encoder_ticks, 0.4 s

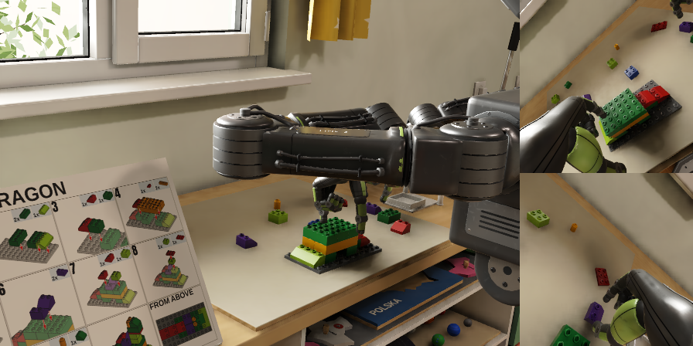R joints 90 59 -103 115 51 -58 65, 498 -233 55, -1 0 -100, 100 8 -1, 20, tips 15 22 124, 15 71 126, 7 44 74, -10 40 66, -21 39 59. L joints 88 39 -90 140 57 -95 97, 345 91 105, -11 0 -99, -99 4 11, 53, tips 15 -2 125, 17 -95 126, 6 -44 74, -10 -40 66, -21 -39 60. Torso joints 301. Base. Camera -399 1085 558, 67 -69 -28, -70 -71 6
3076,2723,871,3354,2632,1390,2782,20,15,22,124,15,71,126,7,44,74,-10,40,66,-21,39,59,3047,2489,1026,3642,2701,971,3157,53,15,-2,125,17,-95,126,6,-44,74,-10,-40,66,-21,-39,60,301,0,0,2048

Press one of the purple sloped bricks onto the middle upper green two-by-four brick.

3076,2723,871,3354,2631,1390,2783,20,16,22,125,15,71,126,7,44,74,-10,40,65,-21,39,60,3050,2496,1031,3632,2709,978,3142,43,15,-10,125,16,-84,126,6,-44,74,-10,-40,66,-21,-39,60,301,0,0,2048
